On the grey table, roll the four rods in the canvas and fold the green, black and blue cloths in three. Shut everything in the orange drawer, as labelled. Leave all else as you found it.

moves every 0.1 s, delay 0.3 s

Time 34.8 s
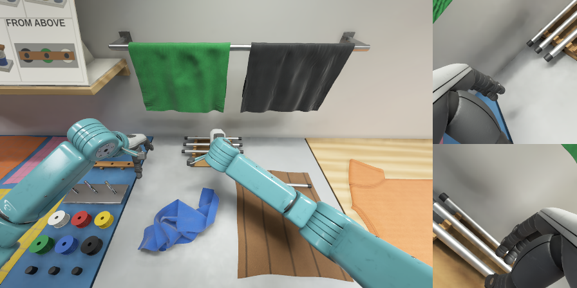C545 R499615359500594533501467594026t515526625i521568626m504567625e559593278 L440608338500600500500500400096t515512623i521394624m504394625e394585264 E500545

R498511503
R499509503
R500505502
hold
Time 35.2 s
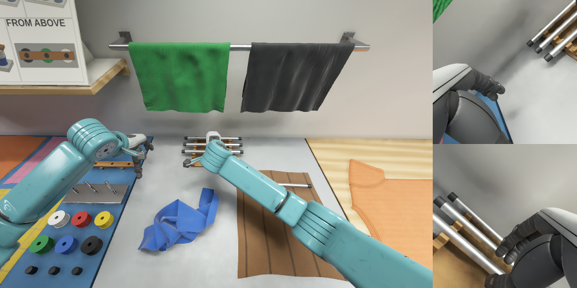C545 R496620362500594533501467594026t515526625i521568626m504567625e555592278 L440608338500600500500500400096t515512623i521394624m504394625e394585264 E500545

hold
Rt500505500i500495500m500497500
Rt500507500i500493500m500495500
Ri500493500m500495500
Rt500506500i500492500m500494500
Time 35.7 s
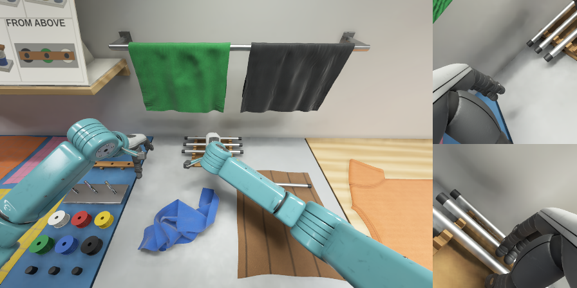C545 R496622362500594534501466594026t515526625i521568626m504567625e554592278 L440608338500600500500500400096t515512623i521394624m504394625e394585264 E500545

Rt500505500i500492500m500495500
Rt500505500i500497499m500494500
R500501500t500500499m500497499
Rt501509497i500490497
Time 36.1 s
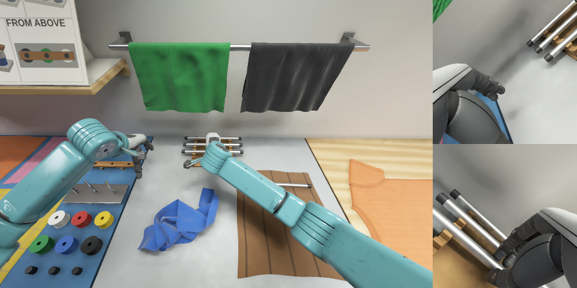C545 R496622362500594534501466594012t515534625i521560627m504561626e554592278 L440608338500600500500500400096t515512623i521394624m504394625e394585264 E500545

Rt502517494i499485495m500496497
Rt502522492i499482494m500494497
hold
hold
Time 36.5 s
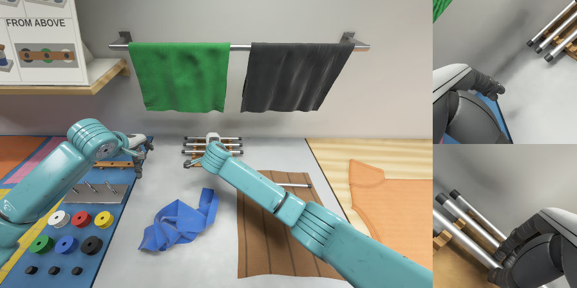C545 R496622362500594534501466594009t515534625i521558626m504559626e554592278 L440608338500600500500500400096t515512623i521394624m504394625e394585264 E500545

Rt501511497i499491497m501497499
Rt500499500i499500500m501500500
Ri499501500m500501500
Rt500498500i500502500m499502500
Rt500498500i500502500m499502500
Rt500497500i500502500m500503500
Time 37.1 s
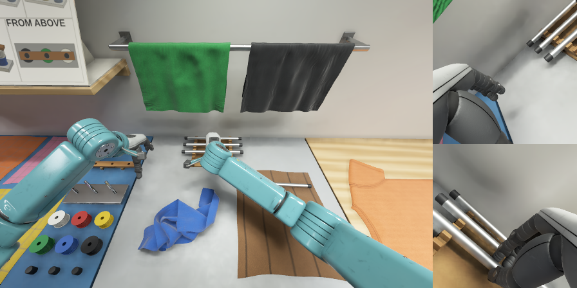C545 R496622362500594534501466594010t515534625i521559627m504559625e554592278 L440608338500600500500500400096t515512623i521394624m504394625e394585264 E500545

Rt500497500i500504499m500504500
Rt500498500i500503499m500503500
Ri500503499m500501500
hold
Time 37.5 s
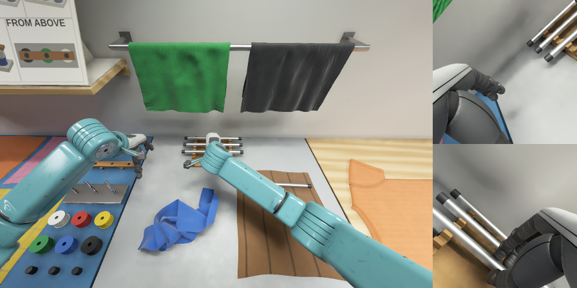C545 R496622362500594533501467594015t515531625i521561627m504562625e554592278 L440608338500600500500500400096t515512623i521394624m504394625e394585264 E500545

R500500500i500500499
R500502501t500501500i500499500
hold
hold
R500500500
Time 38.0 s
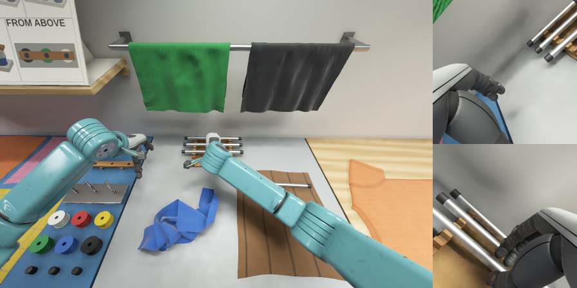C545 R496622362500594534501466594019t515530625i521564626m504564625e554592278 L440608338500600500500500400096t515512623i521394624m504394625e394585264 E500545

Rt500506500i500494500m501495500
hold
Rt500506500i500493500m500495500
Rt500504499i500496499m500499500
Rt501512496i500492497m500497498
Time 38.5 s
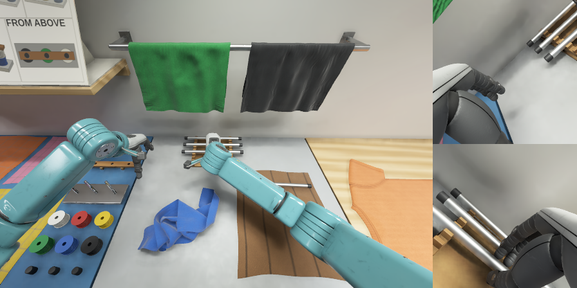C545 R496623363500594534501466594016t515532625i521562626m504563625e554592278 L440608338500600500500500400096t515512623i521394624m504394625e394585264 E500545

Rt502519493i499487495m500495497
Rt502521492i499486494m500494497
Rt502521492i499485494m500493497
hold
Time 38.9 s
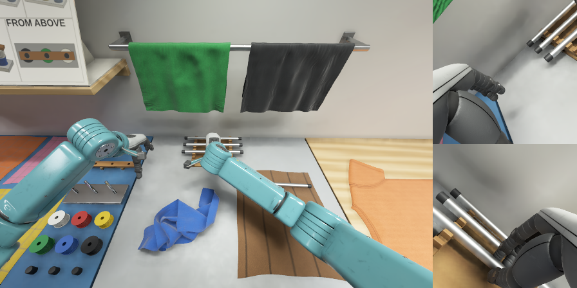C545 R496623363500594534501466594011t515534625i521559626m504560626e554592278 L440608338500600500500500400096t515512623i521394624m504394625e394585264 E500545

hold
R500493499
R500487498501500500500e504497504
R503485496
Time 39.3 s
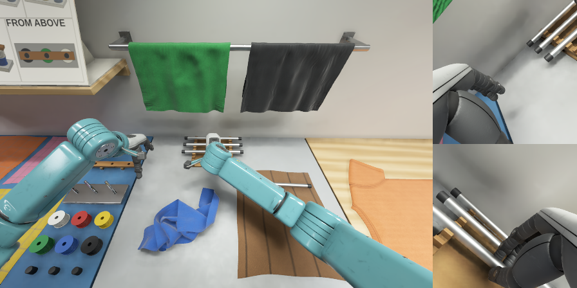C545 R496623363500594534501467594009t515536624i521559626m504560625e554592278 L440608338500600500500500400096t515512623i521394624m504394625e394585264 E500545

R507487493
R513490488498500499500
R519493483496500499500
R527497479495500500500
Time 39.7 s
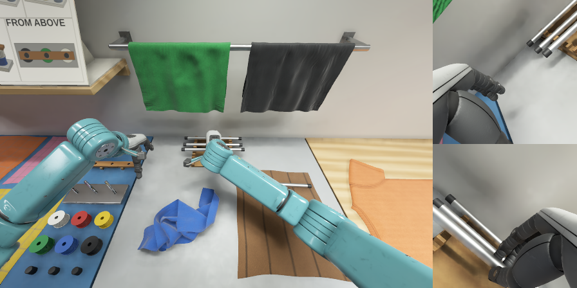C545 R497618361500594535501466594009t515536624i521559626m504560625e556592279 L440608338500600500500500400096t515512623i521394624m504394625e394585263 E500545

R532499476495500500500
R534500473494500500500
R534500473494501500500e533504486
R535500473494501500500e534502486
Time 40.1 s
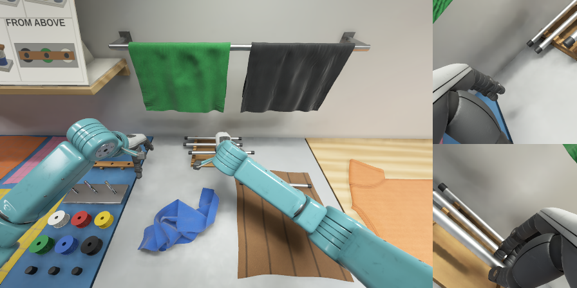C545 R507616353500596529501471596009t515536624i521559626m504560625e564594276 L440608338500600500500500400096t515512623i521394624m504394625e394585263 E500545

R536500473494500500500
R536500472494500500500
R535500473494500500500
R534501473494500499500
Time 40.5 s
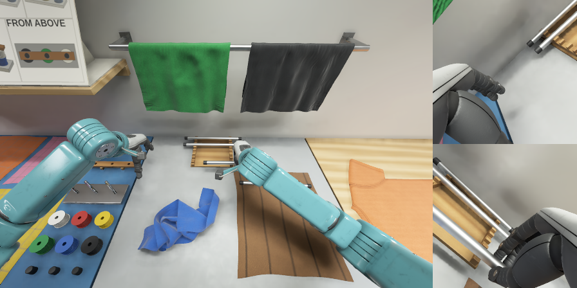C545 R521616341500598522501478598009t515536624i521559626m504560625e578597270 L440608338500600500500500400096t515512623i521394624m504394625e394585264 E500545

R534502475494500499500
R532505478494500500500
R529507482493500500500
R525510487493501500500e522490487
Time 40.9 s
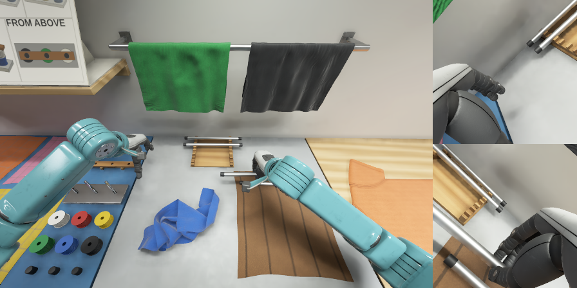C545 R536616329500599514501486599009t515536624i521559626m504560625e592597261 L440608338500600500500500400096t515512623i521394624m504394625e394585264 E500545

R521512491494501500500
R515513494495500500500
R510513497
R506511499499500500500
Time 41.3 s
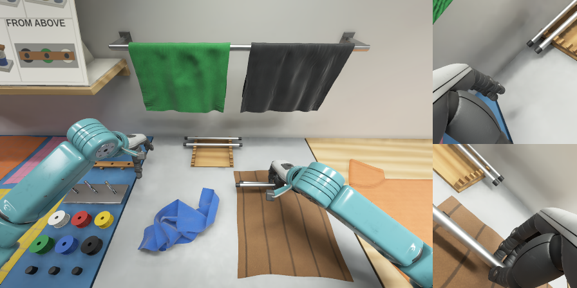C545 R548619321500600504501496600009t515536624i521559626m504560625e604594253 L440608338500600500500500400096t515512623i521394624m504394625e394585264 E500545

R503509499
R501505500
hold
hold
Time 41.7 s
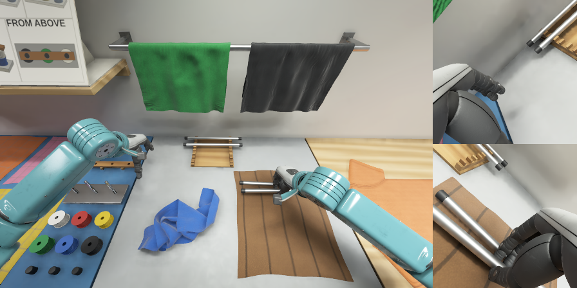C545 R552625320500600501501499600009t515536624i521559626m504560625e608592249 L440608338500600500500500400096t515512623i521394624m504394625e394585264 E500545

hold
R500500500
R500501500
R500502500
hold
R500501500
R500502500
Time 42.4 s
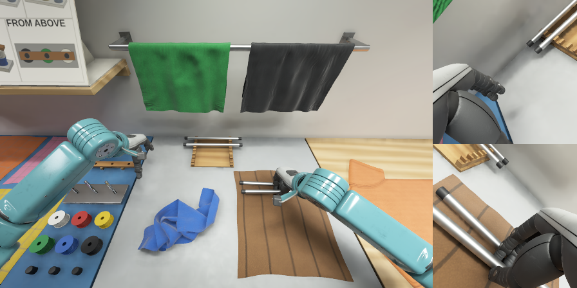C545 R552626320500600501501499600009t515536624i521559626m504560625e608593249 L440608338500600500500500400096t515512623i521394624m504394625e394585264 E500545

hold
R500500500
hold
hold
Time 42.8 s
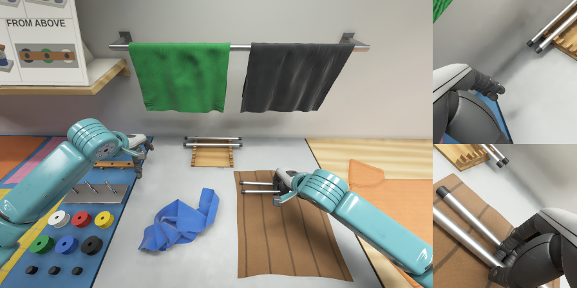C545 R552626320500600501501499600009t515536624i521559626m504560625e608593249 L440608338500600500500500400096t515512623i521394624m504394625e394585264 E500545

hold
hold
hold
Rt502516495i499488496m501494498
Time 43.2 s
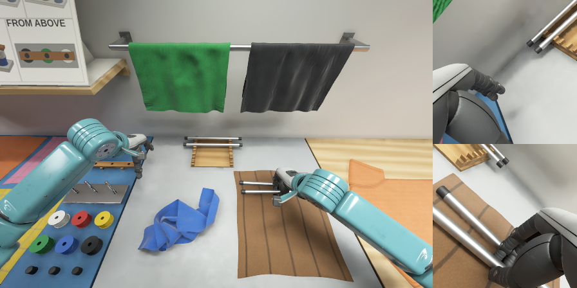C545 R552626320500600501501499600009t515536624i521559626m504560625e608593249 L440608338500600500500500400096t515512623i521394624m504394625e394585264 E500545

Rt501506498i500495498m500498499
Rt500499500i500501500m500501500
Rt500499500i500501500
Rt500499500i500502500m500502500
Rt500498500i500502500m500503500
Ri500503500m500504500
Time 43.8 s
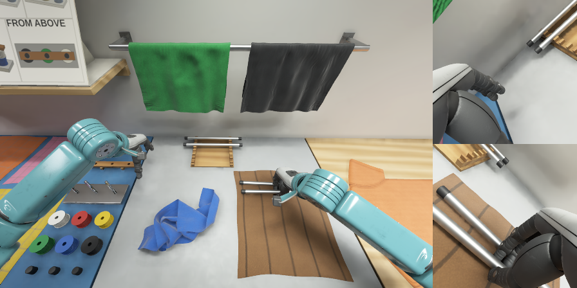C545 R552626320500600501501499600011t515534625i521560626m504560625e608593249 L440608338500600500500500400096t515512623i521394624m504394625e394585264 E500545

Ri500502500
hold
Rm500502500
hold
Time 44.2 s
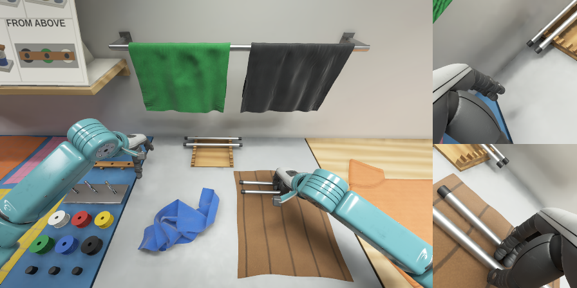C545 R552626320500600501501499600016t515532625i521563626m504563625e608593249 L440608338500600500500500400096t515512623i521394624m504394625e394585264 E500545

hold
R500495500499500500500
R499489500t500497500i500503500m500502500
R495485502t500495499i500504499m500503500
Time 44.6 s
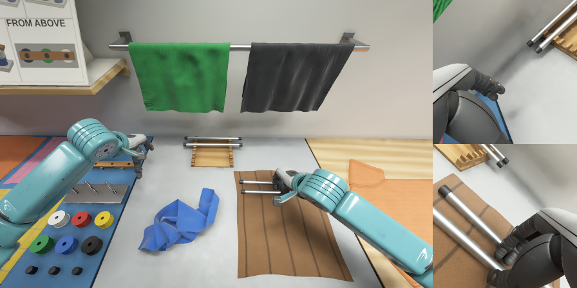C545 R552626320500600501501499600018t515532625i521564626m504566625e608593249 L440608338500600500500500400096t515512623i521394624m504394625e394585264 E500545

R490485505m500501500
R483485508503500499500i500502500
R477485512506500499500
R472486517507500500500
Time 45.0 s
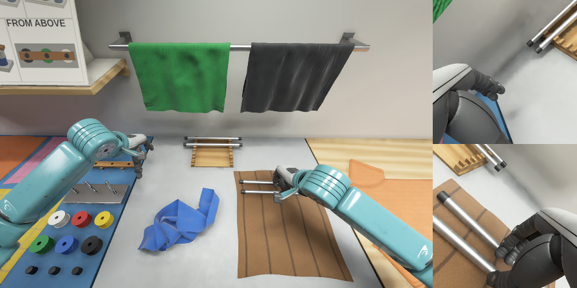C545 R551622320500600500501500600022t515529625i521566626m504567625e607592251 L440608338500600500500500400096t515512623i521394624m504394625e394585264 E500545

R469490522507500500500
R467494527507500500500t501500501
R468497530507500500500
R468499531507500500500
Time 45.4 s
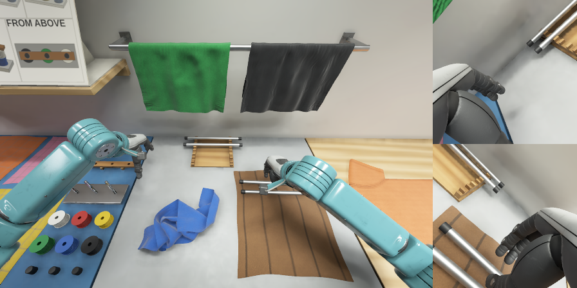C545 R542616326500600507501493600026t514527624i521568626m504567625e599595258 L440608338500600500500500400096t515512623i521394624m504394625e394585264 E500545

R468500531507500500500
R469500531507500500500e473496518
R469500532507500501500
R469500532507500501500
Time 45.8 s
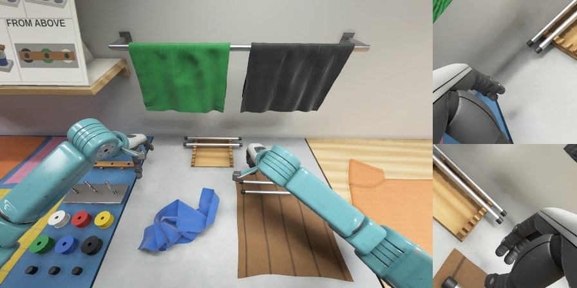C545 R528614339501599516501484599026t515527625i521568626m504567625e585596268 L440608338500600500500500400096t515512623i521394624m504394625e394585264 E500545

R469501532507499500500
R469501531507499500500
R470502530507500500500
R474504526506500501500
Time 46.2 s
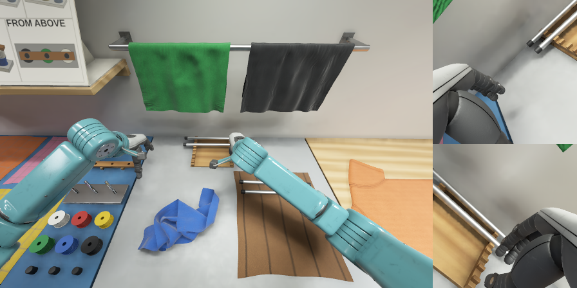C545 R515614353501597526501474597026t515527625i521568626m504567625e572594275 L440608338500600500500500400096t515512623i521394624m504394625e394585264 E500545

R479507521505500501500
R485511516
R490513511
R494514507e494495503
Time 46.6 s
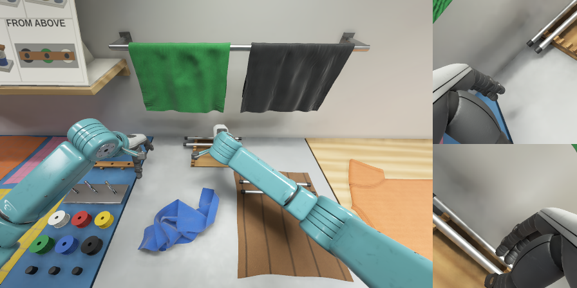C545 R502615366501594534501466594026t515527625i521568626m504567625e558590281 L440608338500600500500500400096t515512623i521394624m504394625e394585264 E500545

R497513505e499495504
R499511504e500496504
R499510503e500497503
R500505502
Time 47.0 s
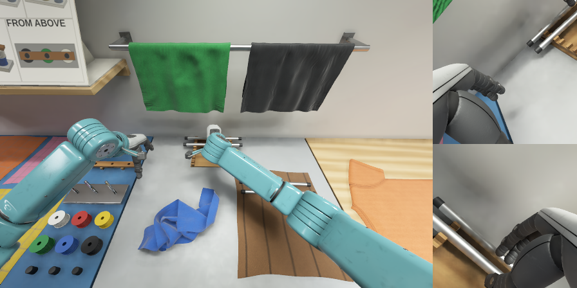C545 R497620371501593536501464593026t515527625i521568626m504567625e552588282 L440608338500600500500500400096t515512623i521394624m504394625e394585264 E500545

hold
hold
Rt500506500i500494500m500496501
hold
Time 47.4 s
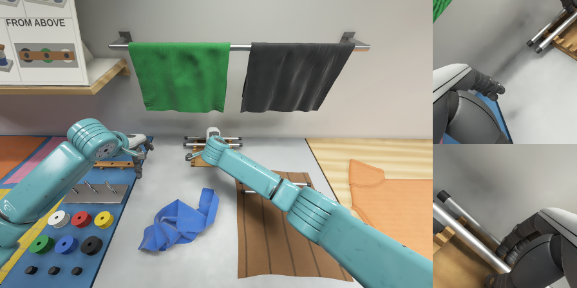C545 R496623372501593537501463593026t515527625i521568626m504567625e552586284 L440608338500600500500500400096t515512623i521394624m504394625e394585263 E500545

Rt500506500i500494500m500495500
Rt500506500i500494500m500494500
Rt500505500i500494500m500494500
Rt500506499i500499499m500497499
R500501500t500508497i500494498
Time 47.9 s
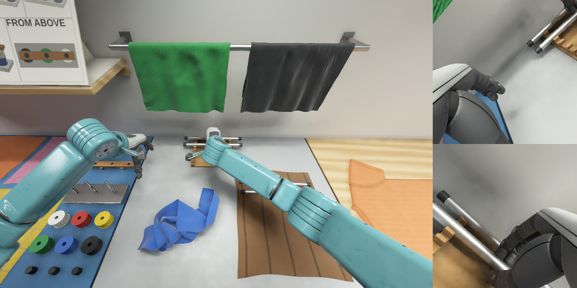C545 R496623372500593537501463593016t515532625i521562626m504563626e552586284 L440608338500600500500500400096t515512623i521394624m504394625e394585264 E500545

Rt501515494i500490496m501496497
Rt502520492i499485495m501493497
hold
Rm500493497
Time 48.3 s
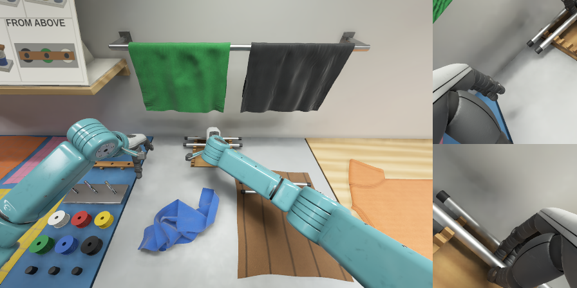C545 R497624372501593537501463593011t515535625i521561626m504561626e552586284 L440608338500600500500500400096t515512623i521394624m504394625e394585264 E500545

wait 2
R500493499501500500500
R500486498
R503485495
R506487491
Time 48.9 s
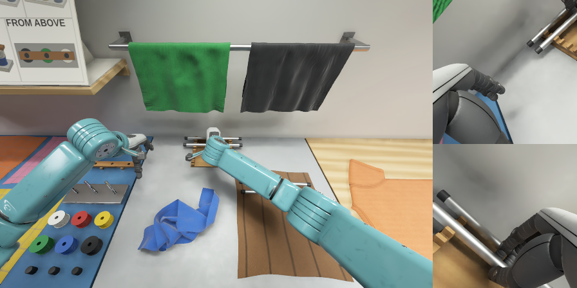C545 R496624372501593537501463593009t515536624i521559626m504560625e552586284 L440608338500600500500500400096t515512623i521394624m504394625e394585264 E500545

R512491485499500500500
R517493480497500500500
R523496474495500500500
R527498469494500500500e533509489
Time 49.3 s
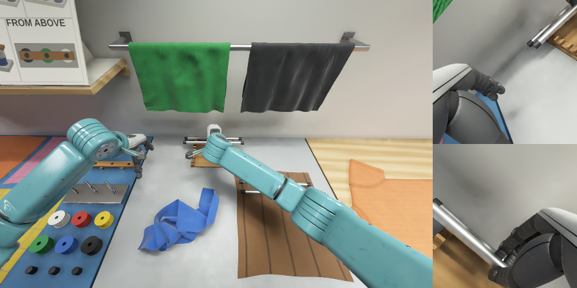C545 R498618370501593537501463593009t515536624i521559626m504560625e555587283 L440608338500600500500500400096t515512623i521394624m504394625e394585264 E500545

R529500466494500500500
R530500466494500500500
R530500466494500500500
R530500466494500500500
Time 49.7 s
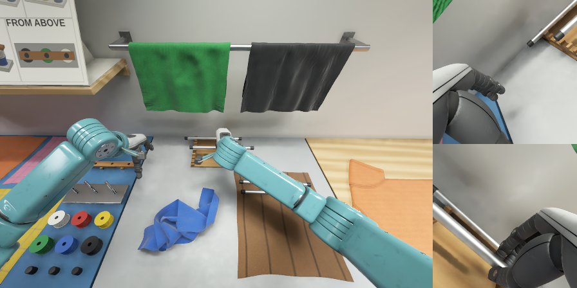C545 R507616359500595532501468595009t515536624i521559626m504560625e567591279 L440608338500600500500500400096t515512623i521394624m504394625e394585263 E500545

R530500466494500499500
R530500466494500499500e531500483
R530501466494500500500e532497482
R530501466494501500500e531497480
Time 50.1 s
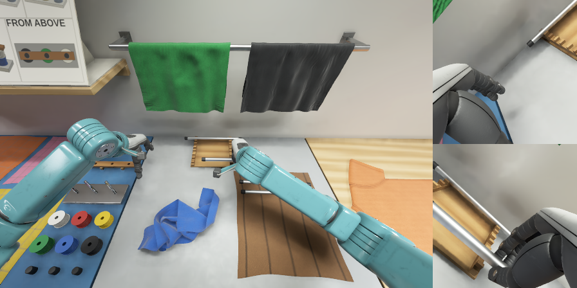C545 R520616344500597524501476597009t515536624i521559626m504560625e581594272 L440608338500600500500500400096t515512623i521394624m504394625e394585263 E500545

R529500466494501500500e530495479
R529501468494500500500
R528504473494500500500
R527507478493500500500
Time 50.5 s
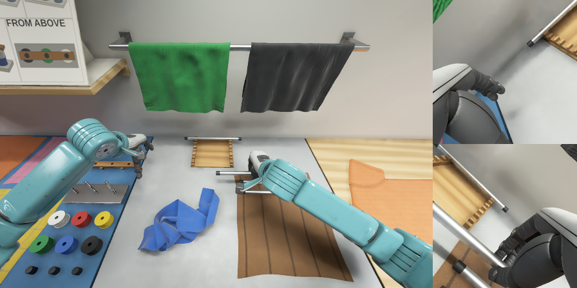C545 R532616329500599517501483599009t515536624i521559626m504560625e595594263 L440608338500600500500500400096t515512623i521394624m504394625e394585264 E500545

R523510484493500500500
R520512489494500500500
R516513493495500499500
R512513496496500499500
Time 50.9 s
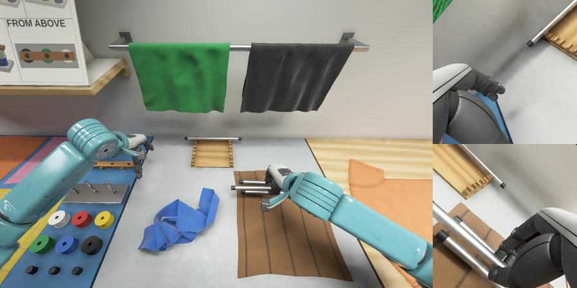C545 R545618316500600508501492600009t515536624i521559626m504560625e607591254 L440608338500600500500500400096t515512623i521394624m504394625e394585264 E500545

R506512498
R503509500
R501505500
R500502500
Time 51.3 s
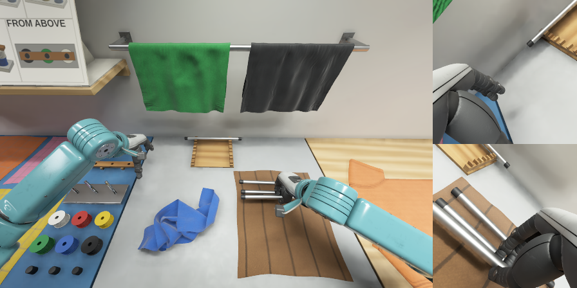C545 R552623313500600501500499600009t515536624i521559626m504560625e613588249 L440608338500600500500500400096t515512623i521394624m504394625e394585263 E500545

hold
hold
hold
R500500500
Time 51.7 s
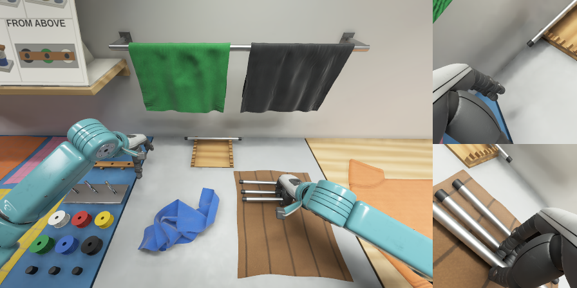C545 R552626312500600500501500600009t515536624i521559626m504560625e613588247 L440608338500600500500500400096t515512623i521394624m504394625e394585264 E500545

R500501500
R500502500
hold
R500502500
hold
R500500500
hold
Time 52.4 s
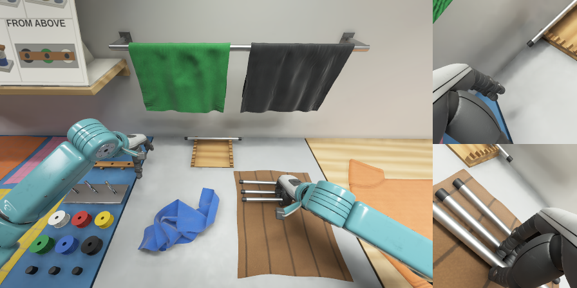C545 R552626313500600500501500600009t515536624i521559626m504560625e613588247 L440608338500600500500500400096t515512623i521394624m504394625e394585264 E500545

hold
hold
hold
hold
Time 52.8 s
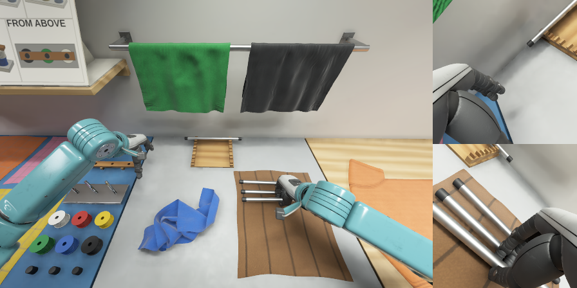C545 R552626313500600500501500600008t515536624i521559626m504560625e613588247 L440608338500600500500500400096t515512623i521394624m504394625e394585264 E500545

R500501500500501501500t502517494i500487495m500495498
Rt501508497i500494498m500498499
R500501499t500499500i499500500m500501500
Ri499501500
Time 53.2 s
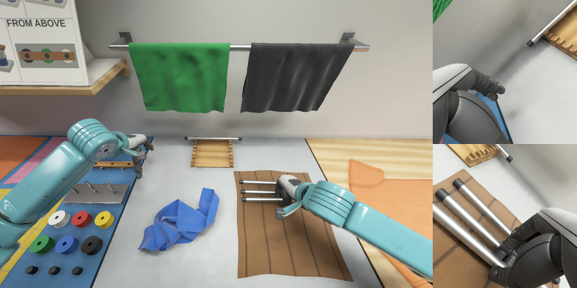C545 R552626313500600500501500600008t515536624i521559626m504560625e613588247 L440608338500600500500500400096t515512623i521394624m504394625e394585264 E500545

Rt500499500i500502500m500502500
Rt500499500i500502500m500503500
Rt500499500i500502500
Rm500503501
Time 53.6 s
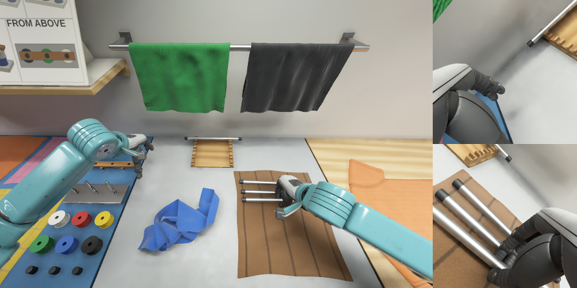C545 R552626312500600501501499600012t515533625i520561626m504560625e613588247 L440608338500600500500500400096t515512623i521394624m504394625e394585264 E500545

Rm500503501
hold
hold
R500496501
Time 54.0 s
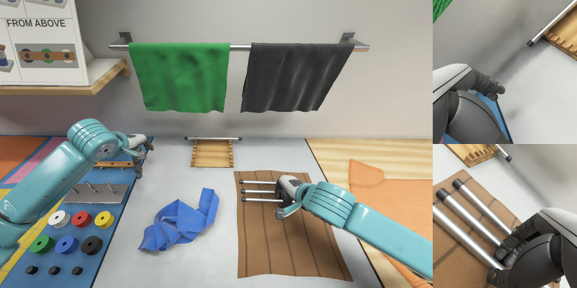C545 R552626312500600501501499600015t515532624i520563626m504562624e613588247 L440608338500600500500500400096t515512623i521394624m504394625e394585264 E500545

R499490501t500498500i500502500m500504501
R495485503t500495500i500504500m500504500
R491484507501500500500t500495500m500502500
R485483511505500500500
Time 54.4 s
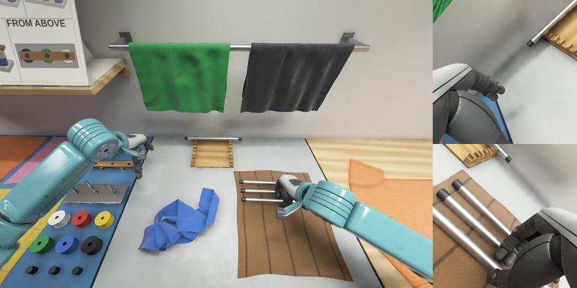C545 R552625312500600500501500600016t515532624i520563626m504564625e613588247 L440608338500600500500500400096t515512623i521394624m504394625e394585264 E500545

R478483515509500500500
R474486521511500500500i501500500
R471490526510500500500
R471494531510500500500
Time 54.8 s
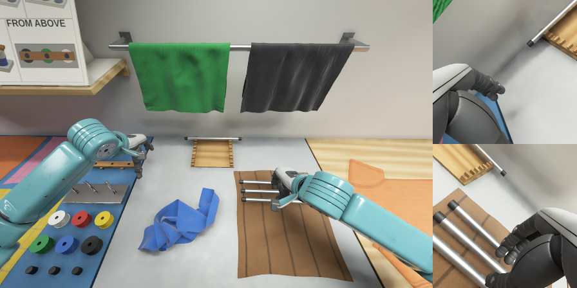C545 R547618316499600505501495600024t515527625i521567626m504567625e610589252 L440608338500600500500500400096t515512623i521394624m504394625e394585264 E500545

R472497534510500500500
R472499535509500500500e474503520
R472500535509499500500
R473501536509499500500
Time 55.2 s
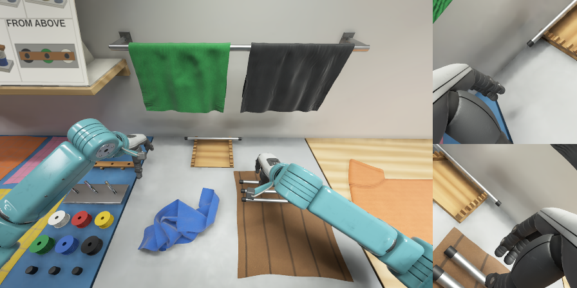C545 R535614329500598520502480598024t515527624i521566626m504567625e598594260 L440608338500600500500500400096t515512623i521394624m504394625e394585264 E500545

R473502536510500500500
R473502536510500500500
R473502536509500500500
R472501536509500500500e471494516
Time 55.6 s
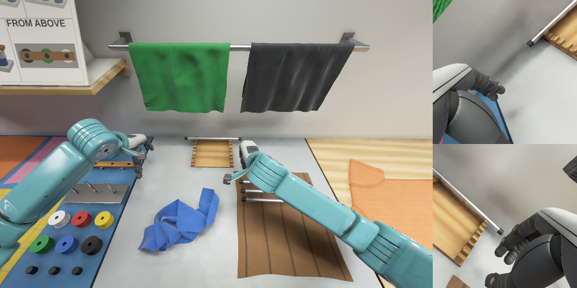C545 R523614345500595533501467595024t515527624i521566626m504567625e586595269 L440608338500600500500500400096t515512623i521394624m504394625e394585264 E500545

R472501536510500501500e471492515
R474502535510500501500
R475504533509500500500
R478506530507500500500
